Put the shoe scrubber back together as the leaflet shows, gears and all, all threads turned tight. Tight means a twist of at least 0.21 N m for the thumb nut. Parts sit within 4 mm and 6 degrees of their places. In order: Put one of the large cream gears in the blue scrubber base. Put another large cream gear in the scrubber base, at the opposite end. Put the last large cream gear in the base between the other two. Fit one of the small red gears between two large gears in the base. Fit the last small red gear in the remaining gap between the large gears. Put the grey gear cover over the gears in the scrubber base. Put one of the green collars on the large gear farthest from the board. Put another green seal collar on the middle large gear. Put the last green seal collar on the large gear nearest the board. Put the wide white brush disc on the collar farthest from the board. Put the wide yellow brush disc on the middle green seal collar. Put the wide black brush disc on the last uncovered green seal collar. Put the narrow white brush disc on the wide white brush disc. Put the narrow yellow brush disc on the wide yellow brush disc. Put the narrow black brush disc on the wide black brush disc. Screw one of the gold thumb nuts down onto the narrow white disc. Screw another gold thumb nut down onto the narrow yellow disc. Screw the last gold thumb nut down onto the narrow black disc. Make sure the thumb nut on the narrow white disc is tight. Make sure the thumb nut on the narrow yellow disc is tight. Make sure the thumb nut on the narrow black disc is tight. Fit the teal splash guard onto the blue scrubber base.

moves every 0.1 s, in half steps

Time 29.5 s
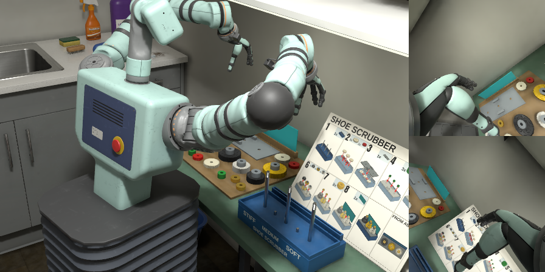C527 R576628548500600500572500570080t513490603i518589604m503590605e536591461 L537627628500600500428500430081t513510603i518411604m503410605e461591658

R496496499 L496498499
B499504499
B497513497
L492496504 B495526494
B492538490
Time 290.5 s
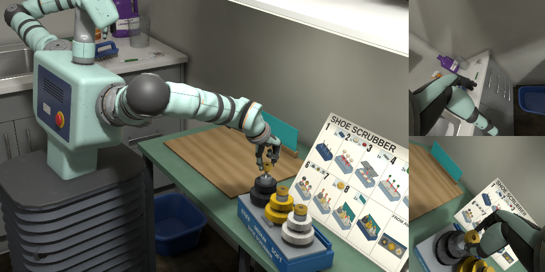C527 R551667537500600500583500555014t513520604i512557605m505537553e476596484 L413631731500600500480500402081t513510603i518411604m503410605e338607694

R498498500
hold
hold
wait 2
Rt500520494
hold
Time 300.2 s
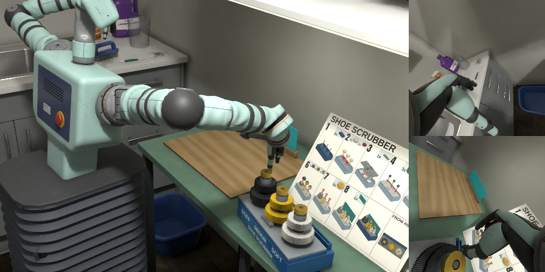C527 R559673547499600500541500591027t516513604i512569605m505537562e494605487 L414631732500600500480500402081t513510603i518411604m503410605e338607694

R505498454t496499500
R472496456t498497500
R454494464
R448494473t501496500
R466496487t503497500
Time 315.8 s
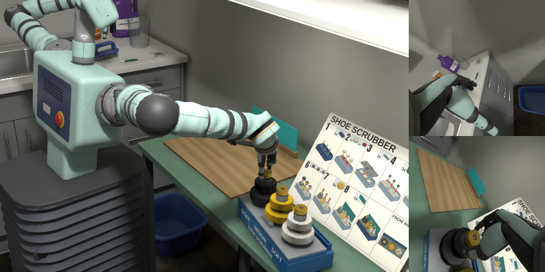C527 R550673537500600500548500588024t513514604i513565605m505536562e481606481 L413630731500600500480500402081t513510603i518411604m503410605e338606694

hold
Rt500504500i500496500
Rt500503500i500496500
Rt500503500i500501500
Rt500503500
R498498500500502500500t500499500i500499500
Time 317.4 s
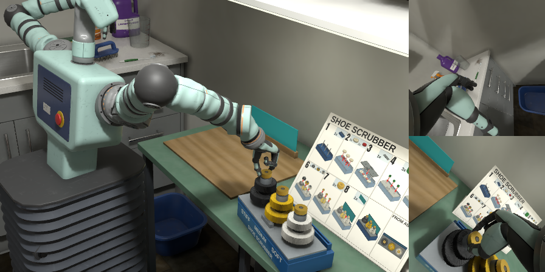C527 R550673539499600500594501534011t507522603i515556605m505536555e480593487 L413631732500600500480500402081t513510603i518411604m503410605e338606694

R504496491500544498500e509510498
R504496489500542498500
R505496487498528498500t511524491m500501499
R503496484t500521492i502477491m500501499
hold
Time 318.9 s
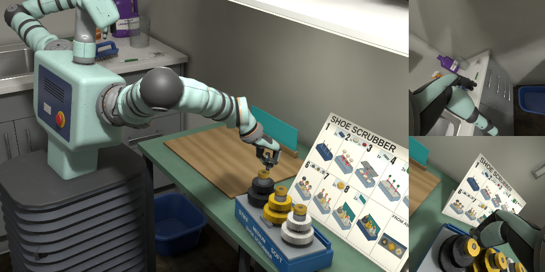C527 R551670540500600501599500510000t522546598i514542603m505538552e483594487 L413630731500600500480500402081t513510603i518411604m503410605e337607694

R495460503i504482491
R498472502t494508496i504483491
Rt490489506i499504503m500499510
R502496500t490490506i499503503
Rt490492505i499501502
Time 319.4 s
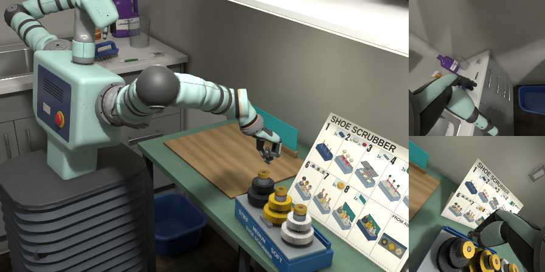C527 R551666541500600500599500511000t519539603i514546606m505537561e481593488 L413631731500600500480500402081t513510603i518411604m503410605e338606694

Rt493495502m500500503
Rt497499499i501494498m500499500
R503496486500492500500t499496500i500500499m500500499
R508498471500482500500t499485501i499513501m500500499
R513498458500474500500t498478500i498522500m500500501
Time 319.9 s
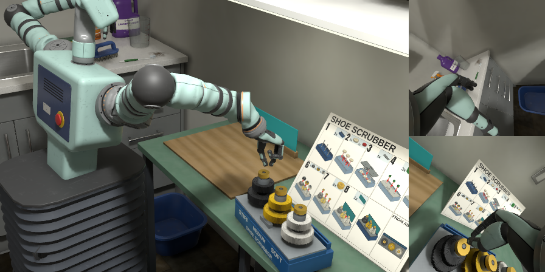C527 R552666537499600500598501520003t514528605i513550606m505537561e479593487 L413631731500600500480500402081t513510603i518411604m503410605e338606694

R515496448500468500500t498479501i499521500m500500501
R518494444500468498500t499487500
R518496444500468498500e486530479
R518496444500466500500e491544474
R518496444498466500500e499548477
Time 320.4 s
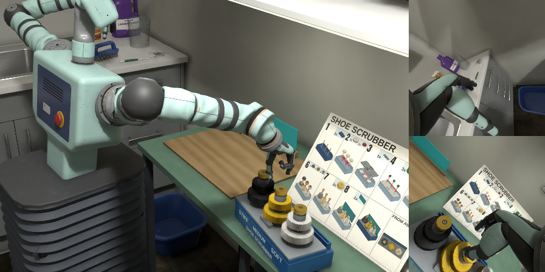C527 R558665522499600501587500549028t512512605i512567606m505537562e474598483 L413631731500600500480500402081t513510603i518411604m503410605e338606694

R517498446498466500500
R517498446500464500500
R515496446500464498500
R515496446498466498500
R517496446498468500500
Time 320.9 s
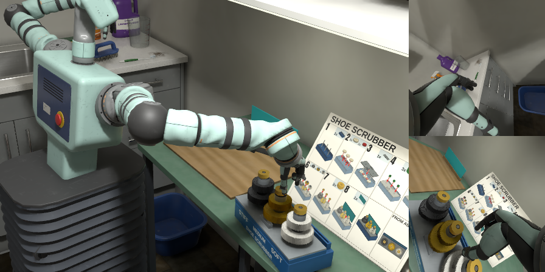C527 R563666507500600501566499575028t512511605i512568606m505537562e477610479 L413631731500600500480500402081t513510603i518411604m503410605e338606694

R517496448498468500500
R514496450498468500500 L498498500
R514500452498470500500e541518510
R509510467500480500500e531524506
R503522484500492500500
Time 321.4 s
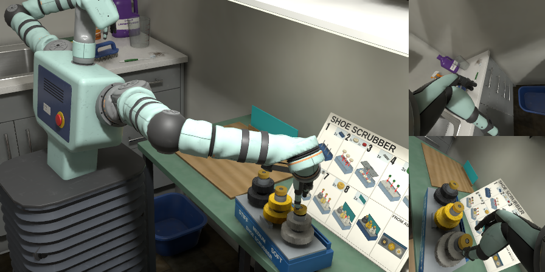C527 R567668496500600501546499589028t512511605i512568606m505537562e487615481 L414631731500600500480500402081t513510603i518411604m503410605e338607694

R499528494498498500500
R496528497
R496518499
hold
hold
hold
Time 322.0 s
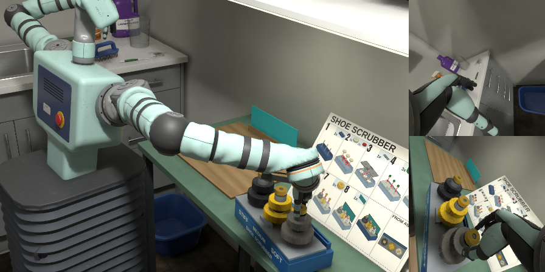C527 R567673495500600500545500589028t512511605i512568606m505537562e488617481 L413631731500600500480500402081t513510603i518411604m503410605e338606694

R496496501t500504500i500497500
R495494503t500507500i500495500
R495494503i500495500
Rt500505500i500494500
Rt500505500i500494500
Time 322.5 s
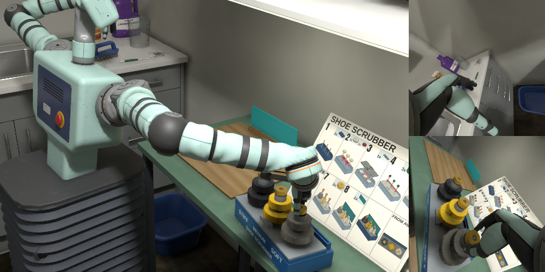C527 R566673496500600500545500589020t513517605i513563606m505537562e487616481 L413631731500600500480500402081t513510603i518411604m503410605e338606694

Rt500505500i500493500
Rt500500499i500493500
R498498500500502500500t501505499i501493499
R498498500500516500500t501516496i502484495m500500498
R498498500500530500500t503526491i504476490m500500497
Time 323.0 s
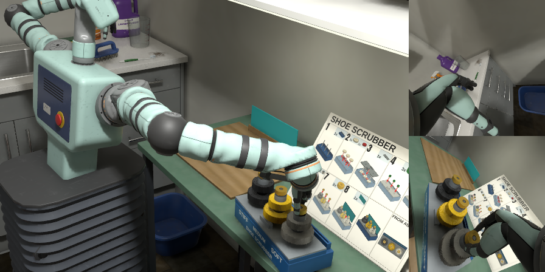C527 R566673496500600500550500587015t512519605i513557606m505537562e486616481 L413631731500600500480500402081t513510603i518411604m503410605e338606694

R498496500500536500500t503529490i504474489
R498496500500538500500t505529489m500500497
R498496500500538498500t507529490m500500497
R498496500500538498500t509528490
R498496500500538500500t511528490m500500497
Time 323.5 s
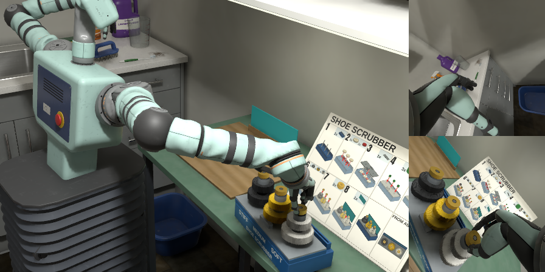C527 R566673496500600500577500564013t506521604i516556605m505537557e479613479 L413631731500600500480500402081t513510603i518411604m503410605e338606694

R500496500500538500500
R502496498500538498500t512528490m500500497
R503498496500538498500
R503498496500538500500
R503496495500536500500m500501498
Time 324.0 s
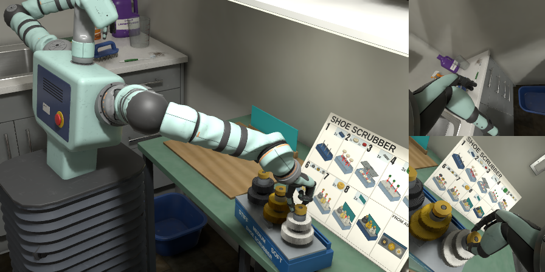C527 R566673497500600500594500533011t510522604i517554605m505537554e477604481 L413631731500600500480500402081t513510603i518411604m503410605e338606694

R503496495500524500500
hold
Rt500522491i501478490
Rt495509496
R495494487
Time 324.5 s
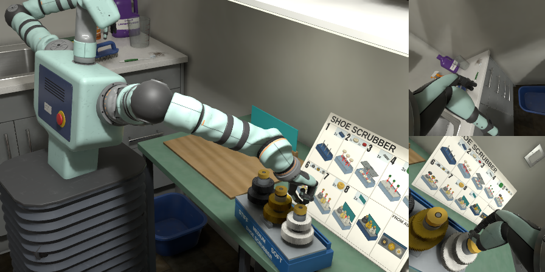C527 R567673499500600500597500523000t521542598i515546603m505538552e478600483 L413631732500600500480500402081t513510603i518411604m503410605e337607694

R495486493
R498474500i503482491e496498499
R498462500t496509496i503481491
R496458497i504481491
R498474502t493489506i499506503m500499510
